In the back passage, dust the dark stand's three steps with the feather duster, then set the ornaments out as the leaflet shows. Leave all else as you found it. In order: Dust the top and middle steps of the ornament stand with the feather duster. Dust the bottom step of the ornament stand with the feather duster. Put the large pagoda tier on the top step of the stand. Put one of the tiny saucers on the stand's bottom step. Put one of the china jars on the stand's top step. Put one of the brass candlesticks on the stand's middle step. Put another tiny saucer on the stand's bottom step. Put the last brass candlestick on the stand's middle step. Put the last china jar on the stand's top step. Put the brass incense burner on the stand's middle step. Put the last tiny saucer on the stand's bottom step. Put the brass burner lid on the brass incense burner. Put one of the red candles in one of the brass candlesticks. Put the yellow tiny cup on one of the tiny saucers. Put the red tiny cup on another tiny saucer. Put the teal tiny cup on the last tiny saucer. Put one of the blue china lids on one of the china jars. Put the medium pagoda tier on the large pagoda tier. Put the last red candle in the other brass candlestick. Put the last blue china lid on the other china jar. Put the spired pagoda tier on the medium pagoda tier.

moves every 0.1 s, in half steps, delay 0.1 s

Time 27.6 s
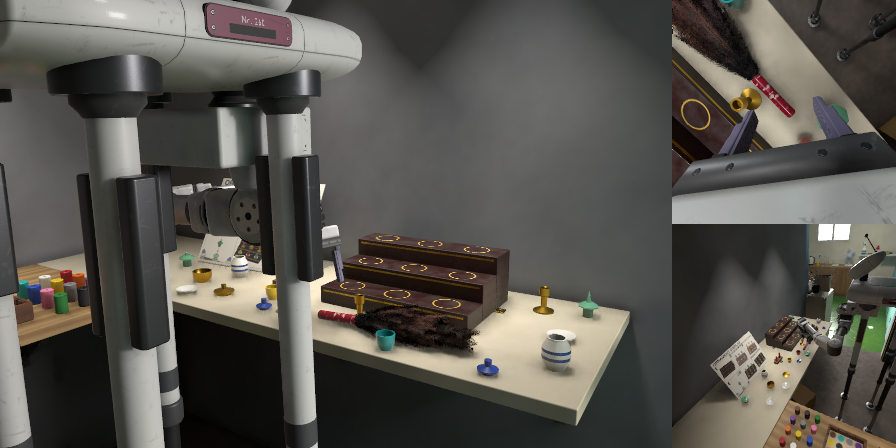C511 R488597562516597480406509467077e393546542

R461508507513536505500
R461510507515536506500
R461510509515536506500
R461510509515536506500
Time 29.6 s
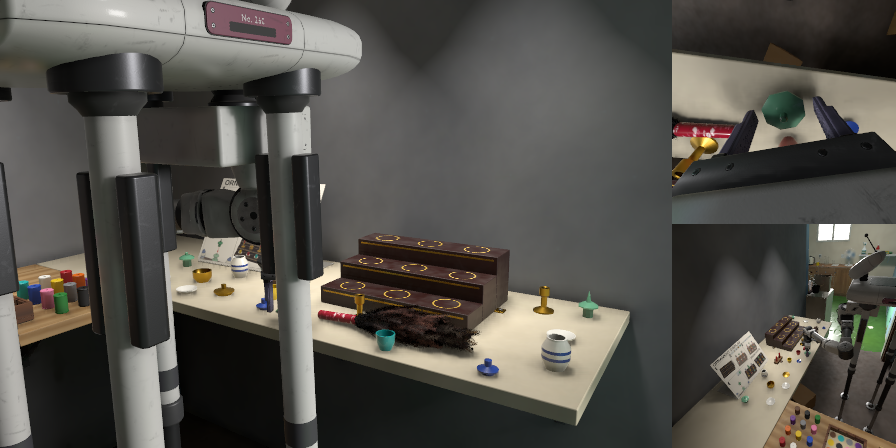C511 R468616566500600500404500527077e386550528

hold
hold
R500498500500500500460
R500500500500500500490
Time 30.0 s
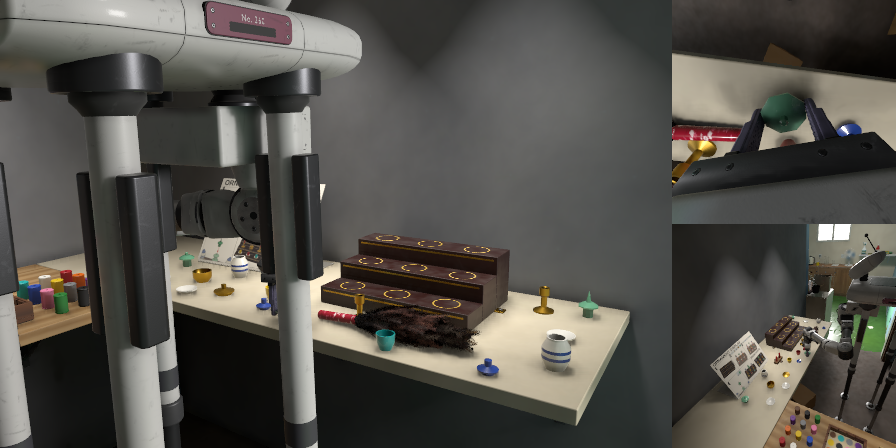C511 R468617566500600500404500527053e386551528

R500500500500500500490
R500500500500500500490
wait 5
R503480505
R510460511500502500500
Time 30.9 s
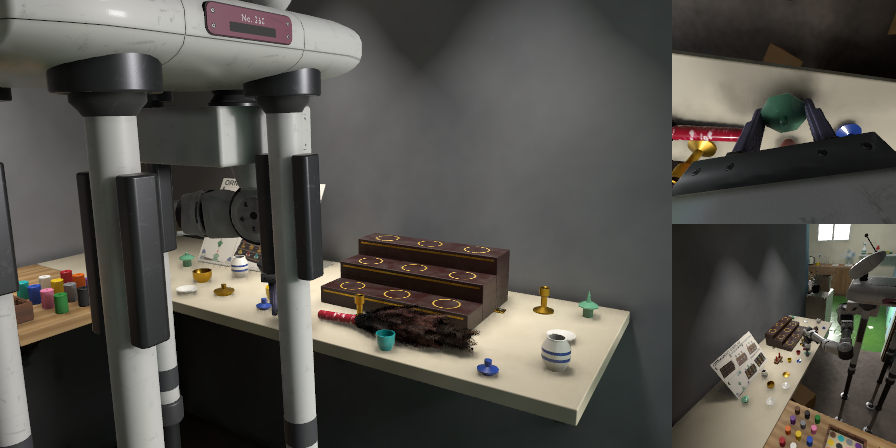C511 R469615566500600500404500527053e386550529

R527438525500504500500
R544426538500508500500
R560424548500508502500e548468582
R570430550500510500500
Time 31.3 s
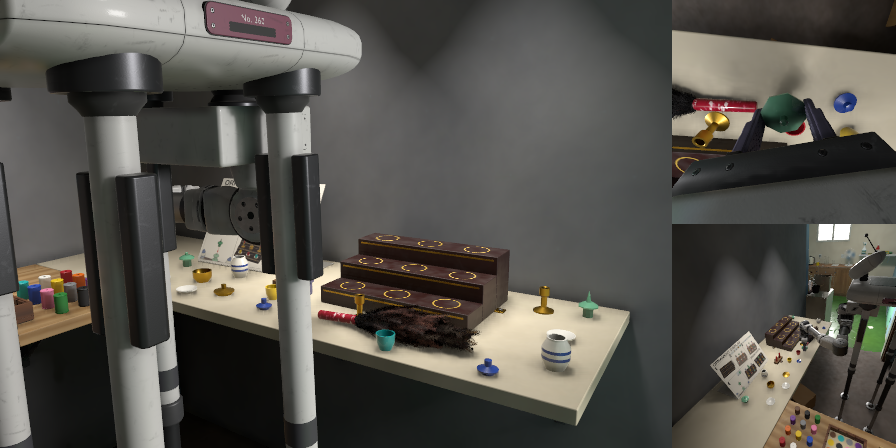C511 R475603572500600500405500531053e390544536

R580438553500510500500
R584446554500510500500
R588454553500510500500
R590458551500510498500
